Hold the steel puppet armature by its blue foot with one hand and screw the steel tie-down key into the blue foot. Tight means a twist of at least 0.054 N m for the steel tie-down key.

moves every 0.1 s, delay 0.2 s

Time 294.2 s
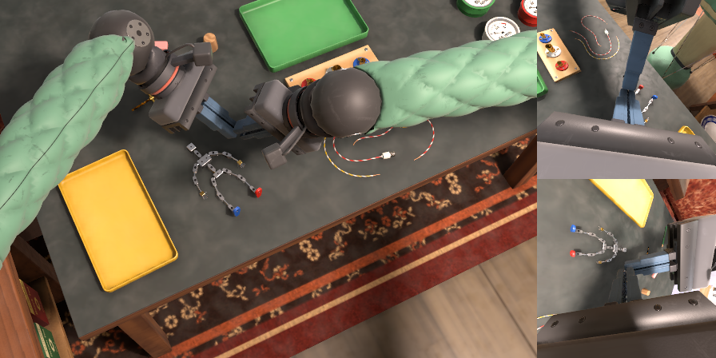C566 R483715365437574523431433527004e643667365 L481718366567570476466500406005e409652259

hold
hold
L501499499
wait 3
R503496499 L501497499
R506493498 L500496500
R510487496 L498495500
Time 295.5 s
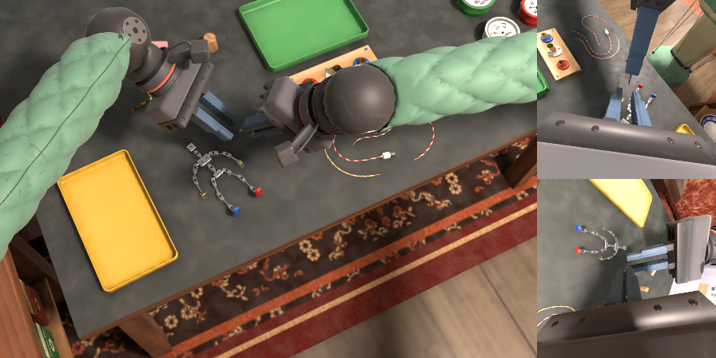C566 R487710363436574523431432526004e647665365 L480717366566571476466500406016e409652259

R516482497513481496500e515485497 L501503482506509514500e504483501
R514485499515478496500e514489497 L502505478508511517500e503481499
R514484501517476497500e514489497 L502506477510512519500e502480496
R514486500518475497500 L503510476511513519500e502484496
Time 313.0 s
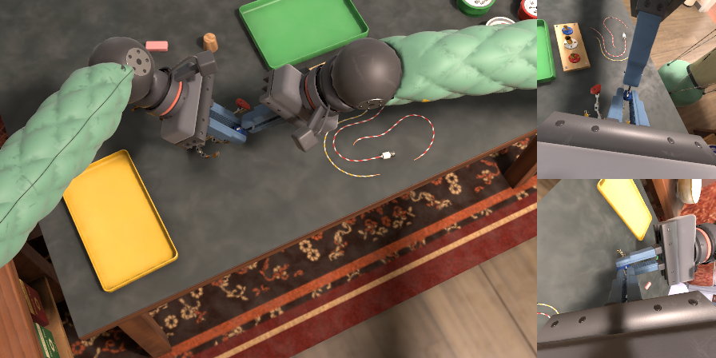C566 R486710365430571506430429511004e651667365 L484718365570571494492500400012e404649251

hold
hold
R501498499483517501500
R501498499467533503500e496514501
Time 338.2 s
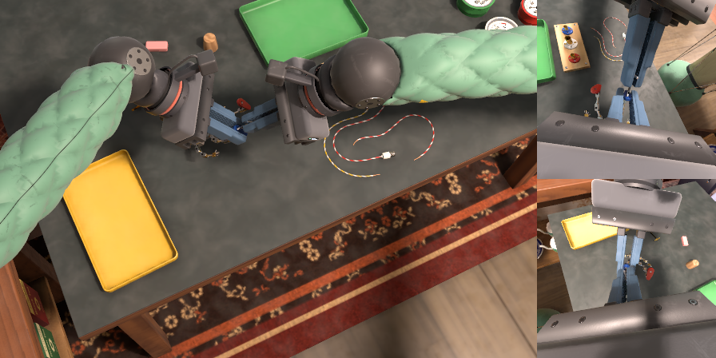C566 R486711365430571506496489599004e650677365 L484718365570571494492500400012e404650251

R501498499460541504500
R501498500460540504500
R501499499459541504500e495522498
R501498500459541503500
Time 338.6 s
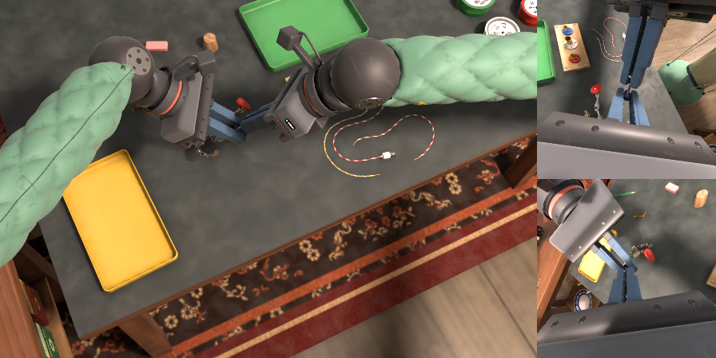C566 R486711365430571505551544574004e650684364 L484718365570571494492500400012e404650251

R501498499463538503531
R501499499477524502500
R501498500491510501500
hold
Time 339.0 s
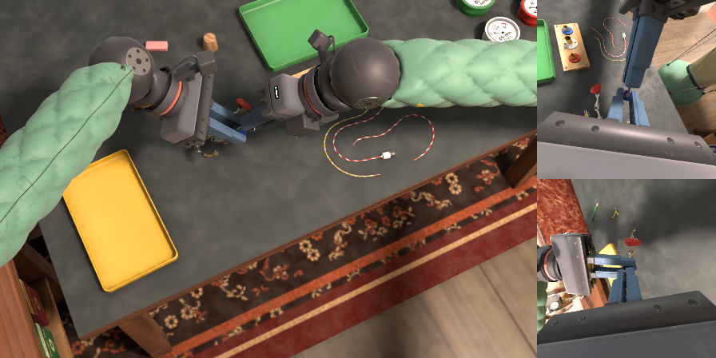C566 R486711365430571506571569513025e649691364 L484718365571571494492500400012e404650251

R501498499503497500500
R501499499517483499500e499494501
R502499499531468498500
R502498499539461497500
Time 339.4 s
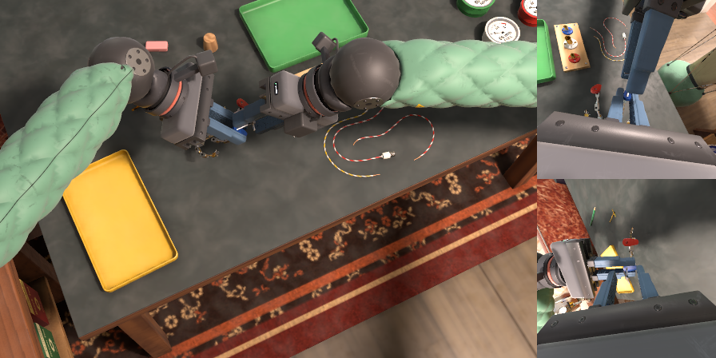C566 R485711365430571506570568523035e649689364 L484718365571571494492500400012e404650251

R501498499540460497500
R501498499540460497500e498483502
R501498500540460497500
R501497499541459497500
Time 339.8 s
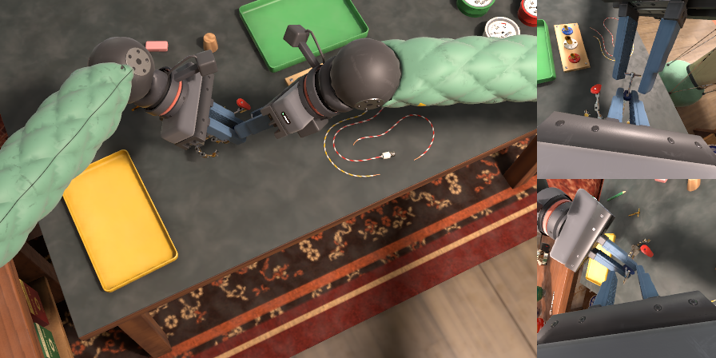C566 R486711365429571506538531587035e650682365 L484718365571571494492500400012e404650251

R501498499540460496500
R501499499540459496500
R501498499540459497500e497486501
R501498499540459497500 Le503504507
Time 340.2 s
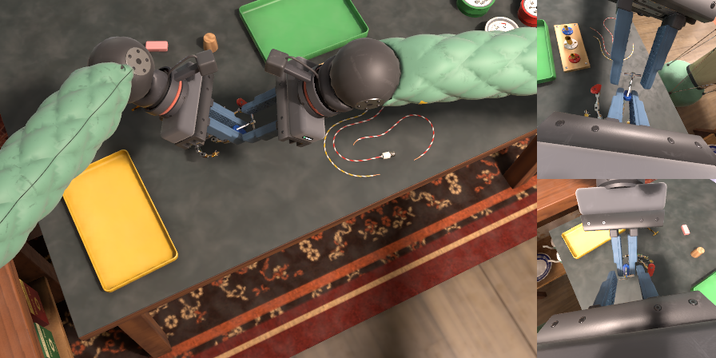C566 R486711365430571506481474595035e650675365 L484718365571571494492500400012e404650251

R502498500541459497465
R501497499540460497500
R502500499538462497500
R501498499524476498500
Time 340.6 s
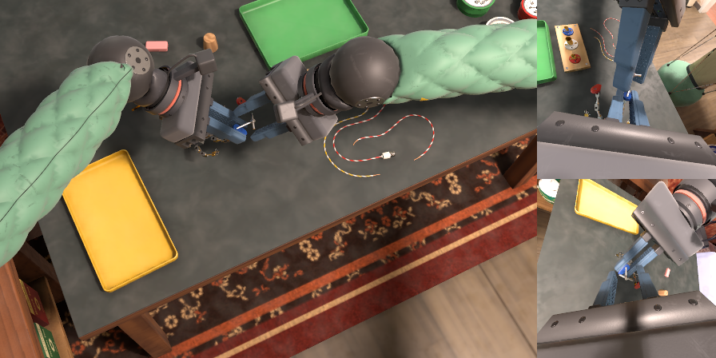C566 R486711365430571506436434540020e651667365 L484718365571571494492500400012e404650251

hold
hold
R501498499500500500500
hold
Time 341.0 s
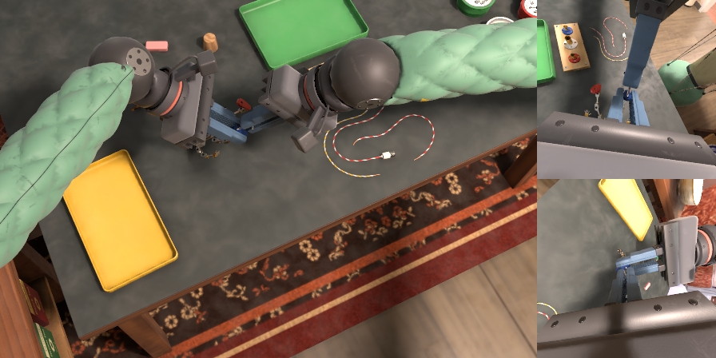C566 R486711365430571506430430511004e651666365 L484718365570571494492500400012e404650251

hold
R501499499483516502500
R501499499467533503500
R501499499460540503500e497517501
R501498499460541504500
R501498499459541504500
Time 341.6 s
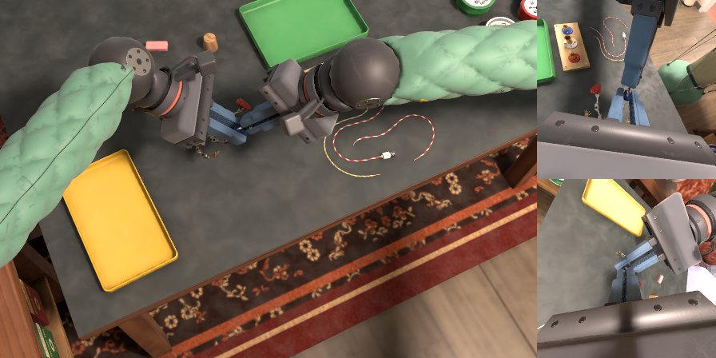C566 R486711365430571506445441559004e650670365 L484718365570571494492500400012e404650251

R501499499460540504500
R501498499459541504500e497519500
R501498499459542503500
R501498499459542503500
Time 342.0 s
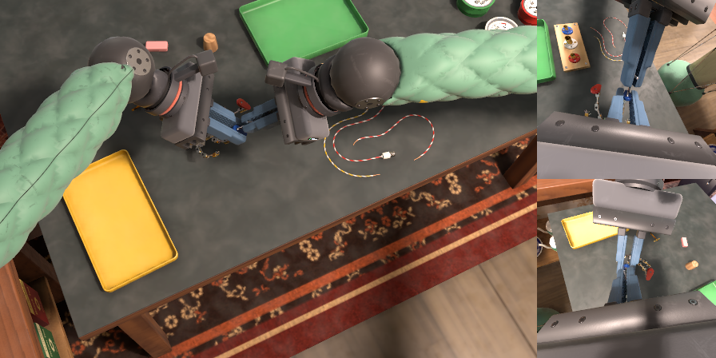C566 R486711365430571506496489599004e650676365 L484718365570571494492500400012e404650251

R501497500460540504500
R501499499460540504500
R501499500460541504500
R501499500460541503500e495519498
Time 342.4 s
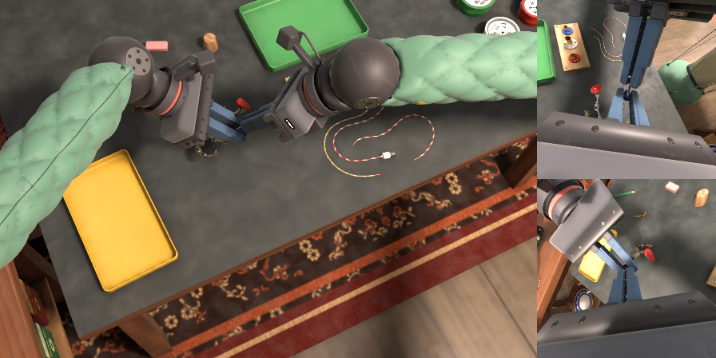C566 R486711365430571505545539580004e650682365 L484718365570571494492500400012e404651251

R501499499462539503531
R501498499476525502500
hold
hold
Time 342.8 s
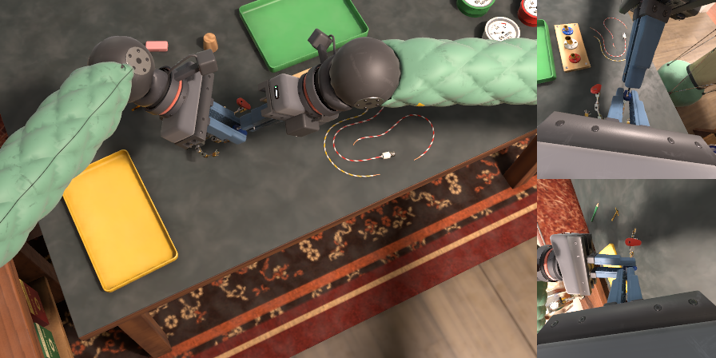C566 R486711365430571506571569512027e649690364 L484718365570571494492500400012e404650251

R501498499502497500500
R501498499516484499500
R502499500531469498500
R502498500540460497500e500484502
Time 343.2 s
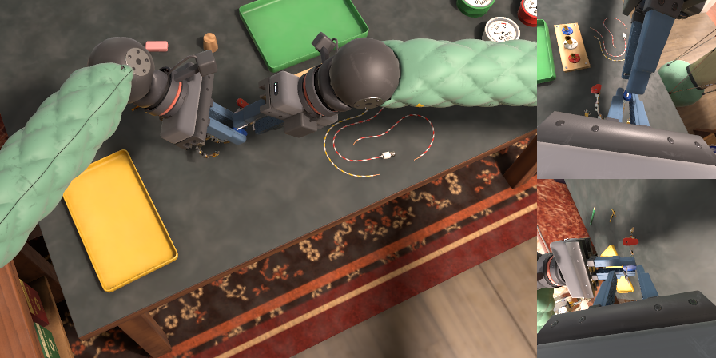C566 R485711365430571505571569515035e649690364 L484718365571571494492500400012e404650251

R501498499541458497500
R501497499541459497500
R501499499540460497500e499485501
R501499499541459497500
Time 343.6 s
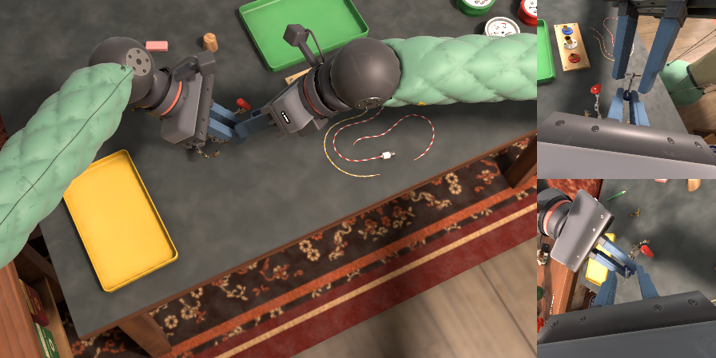C566 R486711365430571505544538581035e650683365 L484718365571571494492500400012e404650251

R501498499541459497500
R501499499541459496500
R501498500541459497500
R501498499540459497500
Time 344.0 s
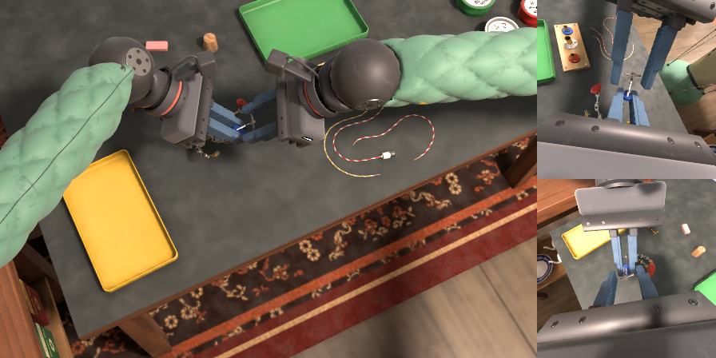C566 R486711365430571506489481598035e651676365 L484718365571571494492500400012e404650251

R502498499540459497465e497487500 Le503503507
R501498499541459497500
R501498499538462497500
R501498499525475498500
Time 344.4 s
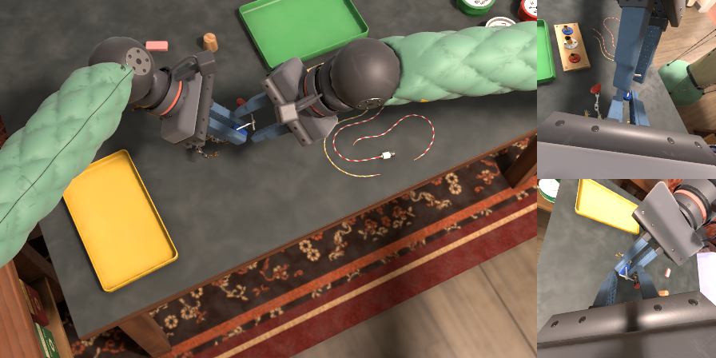C566 R486711365429571506437434541034e651668365 L484718365571571494492500400012e404649251

R501498499509491499500
R501499499
hold
hold
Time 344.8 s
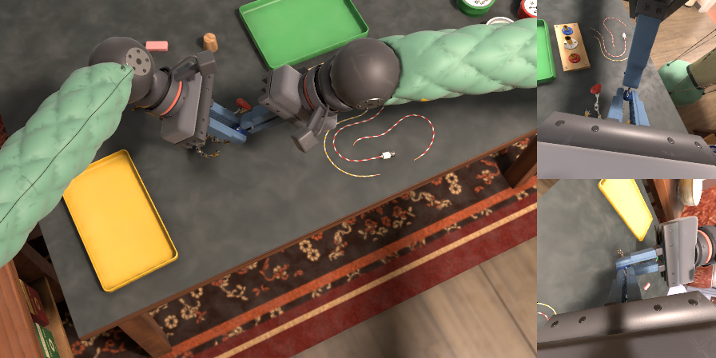C566 R486711365430571506430429510004e651666365 L484718365570571494492500400012e404649251

hold
R501499499485515501500
R501499499470531502500e496514501
R501499499462538503500
R501498499464536504500e497515501
R501499499470531503500
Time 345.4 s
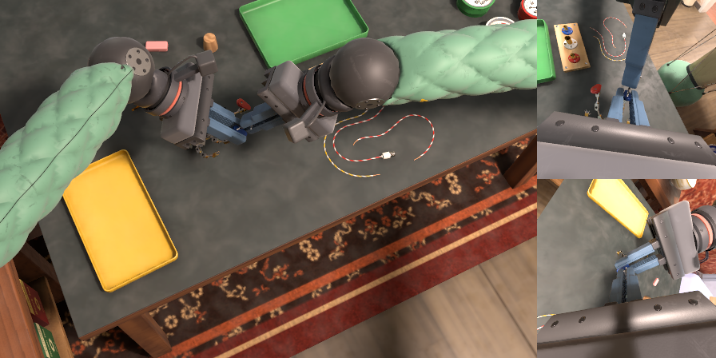C566 R486711365430571506440437548004e650669365 L484718365570571494492500400012e404649251

R501498499476525502500
R501497500479521502500
R501499499479521503500
R501498499479521502500
